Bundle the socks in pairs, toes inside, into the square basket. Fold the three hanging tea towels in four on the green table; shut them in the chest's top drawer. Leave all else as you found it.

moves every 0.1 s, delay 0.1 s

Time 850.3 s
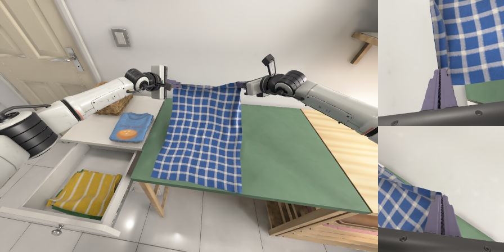C545 R562581409478547586594486531003e612550285 L488584416546547576493587451002e416551302 E500545

R496498514 L494501507
R496499512 L495500507
R497499510 L496499506
R499499506500500501500 L498500503500500501500
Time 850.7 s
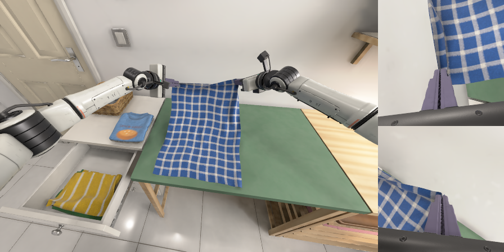C545 R560580415478547586594486531003e607550289 L486584419546547576493587450002e417551303 E500545

R500499502 L499500501
R500499500500500500500 L500500500500500500500
hold
L499500500
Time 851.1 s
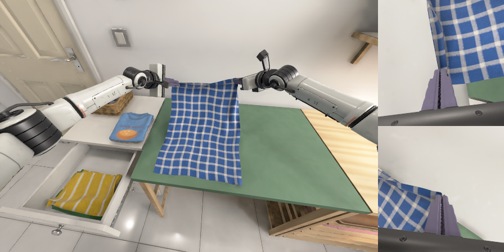C545 R560580415478547585594487531003e607549289 L486585419546547575492586450002e417551303 E500545

hold
hold
hold
R500500499 L500500499
R498501492500499501500 L498501493499500500500
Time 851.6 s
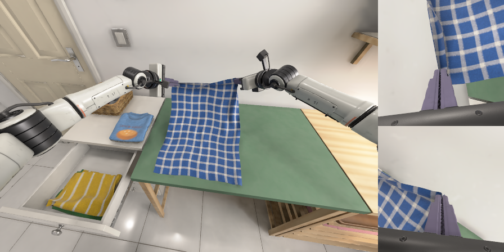C545 R560580415478547585594487532003e607549289 L486584419546547575493586450002e417551303 E500545

R497502484500498501500 L496501486497500501500
R496503480500497501500 L495501482496500501500
R495504479499497502500 L494502481495500501500
R495504478499497502500 L494504480495500500500
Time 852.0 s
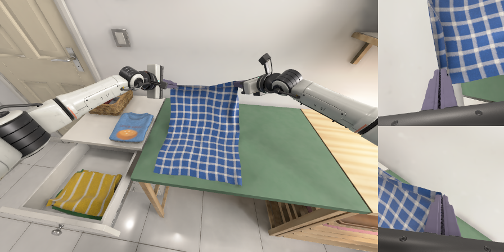C545 R558581407474547584593489535003e612551284 L483585411545552573492583446002e410550300 E500545

R495505477500497502500 L495504480495500500500
R495506476500497502500 L495505479495501501500
R494506476499497502500 L494505478495501501500
R494506476499496502500e513499485 L494506478494500501500
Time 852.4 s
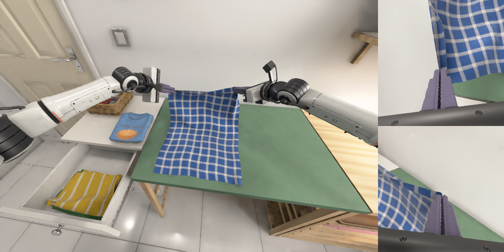C545 R556583396469546583592492539003e618553277 L481587402545557569491579440002e403550297 E500545

R494507475500496502500e513498485 L494506477494500501500
R495508474 L495507477493500501500
R494508474499499500500 L494508476493499502500
R494508474 L494509476493499502500e489493494
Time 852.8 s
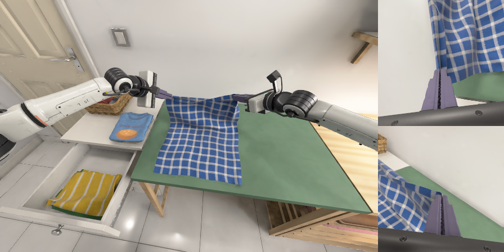C545 R553586385465546582590493543003e623553271 L478590392543564563490573432002e398549294 E500545

R494510474499500500500 L494510476492499502500e491494495
R494511474 L494511476492499502500
R495512473499500500500 L495513476492499502500
R494512474 L495514476492500502500
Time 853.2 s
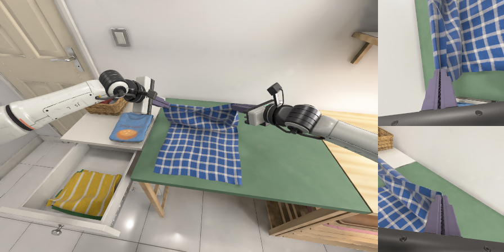C545 R550591373465547581590494542003e626556264 L476595381540572556490564424002e394547291 E500545

R495513475 L496513476492500502500
R495515475 L496515477492499502500
R496516476 L496516478492499503500
R496516478 L496516480493500502500
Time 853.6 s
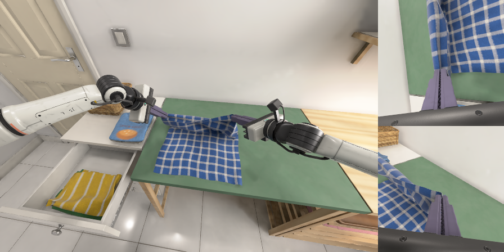C545 R548597362465547581590494543003e628559258 L474601370537580547488555417002e392548290 E500545

R496515480 L496516481494500502500
R495515481e497524481 L496516482494500502500
R496516482499499501500e491539473 L498515483494500502500
R497517481e488542468 L498515483493499502500
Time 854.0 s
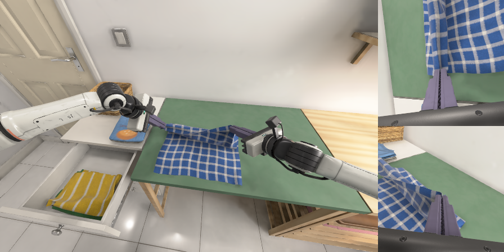C545 R546604353464547580590494543003e627569249 L472609362535585540487547413002e390549288 E500545

R497517480e483543465 L497516481493499502500
R497517479501501500500e477543460 L497516480493500502500
R497518479e471542456 L497517479492500502500
R498518479502501499500e467538454 L497517479492500502500
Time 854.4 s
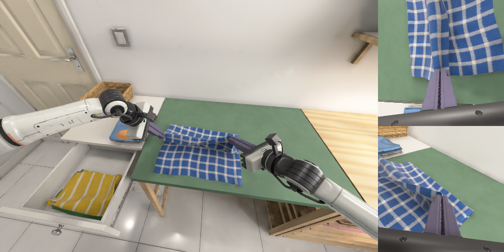C545 R544612344464547581590495543003e617587232 L471616354532590531486536408002e390550287 E500545

R498518479e466530455 L497517479492500502500
R497516480502500500500e468522458 L497516480492499503500
R497516480502500500500e472514462 L497515481492499503500
R498516481502500500500e476509465 L498515482493500502500
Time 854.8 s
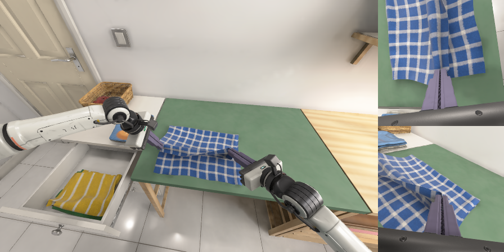C545 R543619335464544582590493543003e603597214 L469623345528594520486525404002e390552287 E500545

R498515482503500499500e478505468 L498513483493500502500
R498515482503501499500e480502470 L498512484493500503500
R498514483503501500500e482499473 L498512487494500504500
R497514486504500500500e485497477 L498513489494500503500
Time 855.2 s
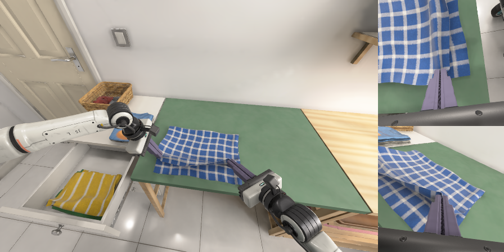C545 R543626327465541584590490542003e594598200 L469629338524596510485514402002e391553288 E500545

R498516491504500499500e488498484 L499514494495499502500
R499516495504500499500e490500490 L500514499497500501500
R500509498e495501495
Re499500499 L500502500
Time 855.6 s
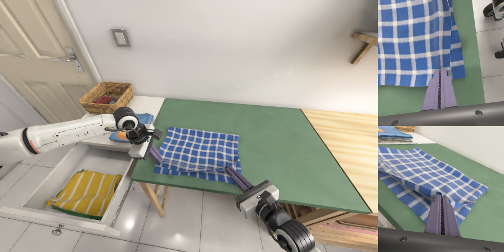C545 R542631324466535587590486541003e590598195 L469634336522597505485509402002e393555289 E500545

hold
hold
hold
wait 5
R501497505497500500500e498504504 L500493504501500500500
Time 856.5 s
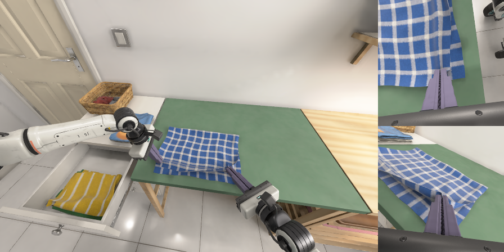C545 R542631324466536587590486541003e590598195 L468634336522597506485509402002e393555289 E500545

R501490510496500500500e494507509 L501485509503500499500
R501484513496500501500e492509512 L501482511503500499500
R501482513496500501500e490510513 L502481512503500499500
R502482514496499500500e493510517 L502481512504500498500
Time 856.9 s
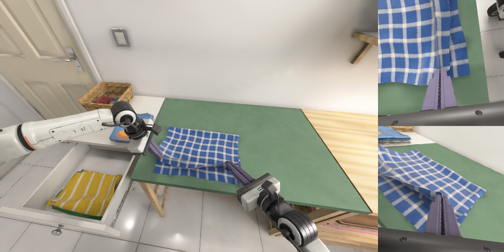C545 R543625329465540585590490542003e587602200 L469627341524597510485514402002e393552289 E500545

R502482515496500500500e498509521 L502482513504500498500
R502482516497500501500e501508524 L502482514504500498500
R502482516497500501500e502507526 L502481515504500499500
R502482517497500500500e503506529 L502481516505500499500
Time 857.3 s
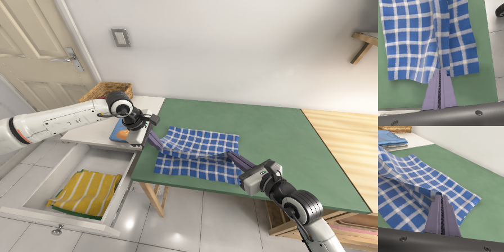C545 R543617336464545582590493543003e587605210 L470618347526595516486520403002e392550290 E500545

R503481518497500500500e503505531 L503481518505500498500
R503481519497500501500 L503482519505500498500
R503482520497500500500 L503481520506500498500
R503481520497500500500 L503481521506500499500
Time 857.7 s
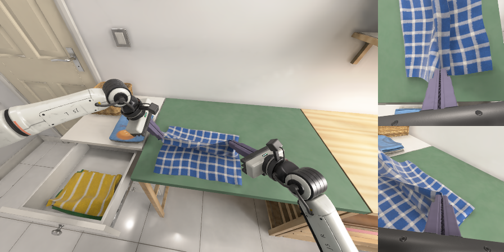C545 R545609345464548580590495543003e588607225 L471610355529593524486529405002e393547291 E500545

R502481521497500501500e509496536 L502482522506500499500
R503482522497500501500e510494536 L503482522506500498500
R504482523498500500500 L503482523506500498500
R503482524498500500500 L503483524506500498500
